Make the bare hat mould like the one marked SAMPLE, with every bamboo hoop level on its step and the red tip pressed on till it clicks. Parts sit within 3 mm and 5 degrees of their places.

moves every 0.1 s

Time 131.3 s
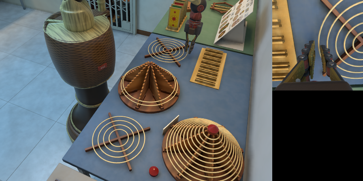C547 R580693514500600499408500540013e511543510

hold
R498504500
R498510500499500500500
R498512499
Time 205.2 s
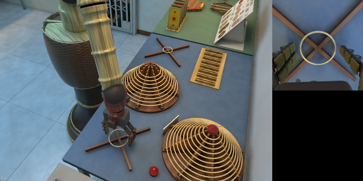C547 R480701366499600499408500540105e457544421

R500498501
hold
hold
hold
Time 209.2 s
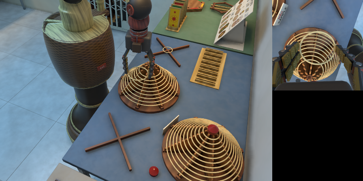C547 R502648415499600498401500516088e453503468

R522499550501493500500
R522499550501492499500
R521499549502492499500
R518500542502494499500
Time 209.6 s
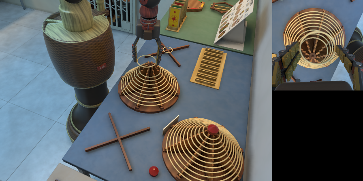C547 R512648435499600499400499506088e454501477

R513504533502496499500
R509515522501497499500
R506526515
R504529510
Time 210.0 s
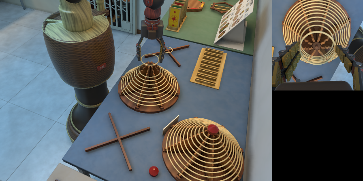C547 R515655444499600499400499502088e459503479

R502523506
R500512503
R499503502
hold
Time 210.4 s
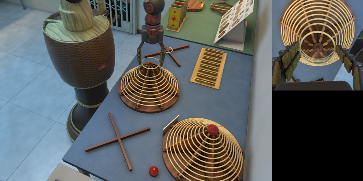C547 R516660445500600499400500502088e463506477

hold
hold
hold
R498499499
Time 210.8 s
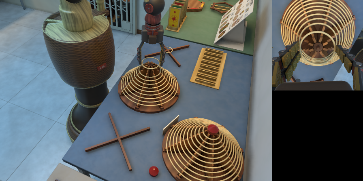C547 R516660445500600499400500502088e463506477

hold
R498499499
hold
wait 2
R498504500500499501500
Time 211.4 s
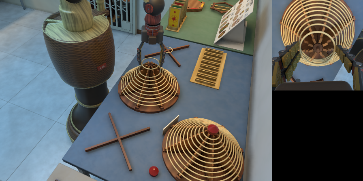C547 R516661444500600499400500502088e463506477

R497510499
R497514499
R498512499
R499506500
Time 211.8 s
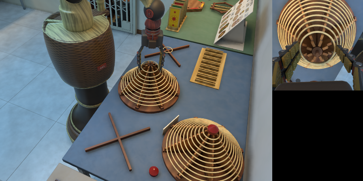C547 R516666444499600500400499501088e467509475

R498501501
hold
hold
R499499500500500500517
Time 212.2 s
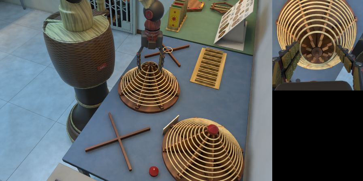C547 R516667444499600499400499501088e467509475

hold
hold
hold
hold
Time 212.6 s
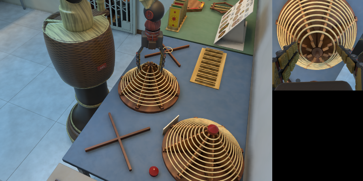C547 R516667444499600500400499501099e467510475

hold
hold
hold
R499488500500500500476
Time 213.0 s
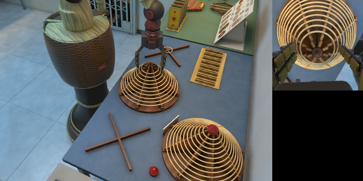C547 R516667444499600500400499501105e467510475

R499477501
R501468507499501500500
R504469515500502500500
R510478526500504500500
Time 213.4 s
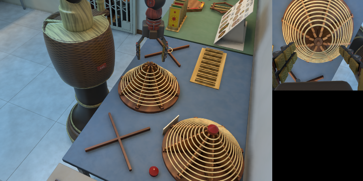C547 R517655448499600499400499503101e461504480

R514490536501505500500
R518498544501506500500
R520499548501507500500
R520499550501507499500
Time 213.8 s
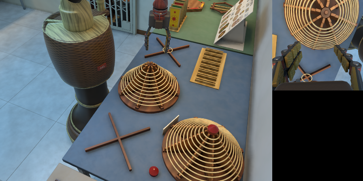C547 R525654466499600498401499513081e463503488

R519498551501507499500
R519499551501507499500
R520499551501507499500
R520501551502507499500
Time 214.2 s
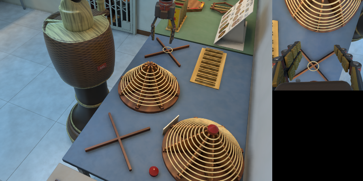C547 R534654487500600498402500522081e467504496

R520504551502507499500
R519512549501507499500
R518521545501506499500
R515531540501505500500
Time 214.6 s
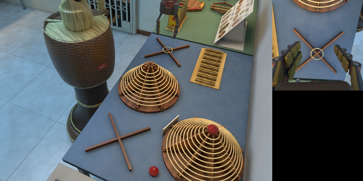C547 R542661507500600498405500531081e475508504

R513538535502505499500
R512543530502505499500
R510545527501504499500
R509545525501503499500
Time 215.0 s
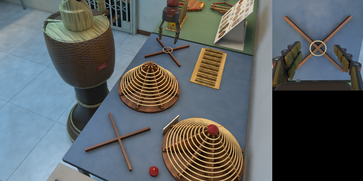C547 R548679519499600499407500537081e489520511

R508542524501503498500
R507534519501503498500
R504524513
R502511506
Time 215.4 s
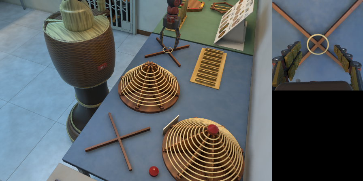C547 R551692527500600499408500540081e498531517

hold
hold
R498499500
hold
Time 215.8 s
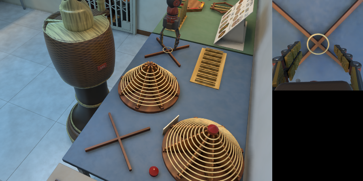C547 R551692527501600500408501540081e498531517

hold
Re508502503
hold
hold
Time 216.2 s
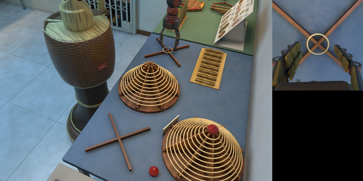C547 R551692527501600500408501540081e499531517

R499498501
hold
hold
R498506500499501500500
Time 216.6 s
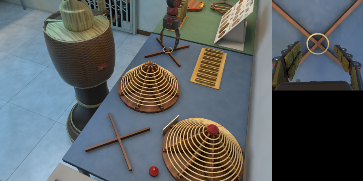C547 R551692527501600500408501540081e499531518

R498514500
R498517500
R499514500
R499507500
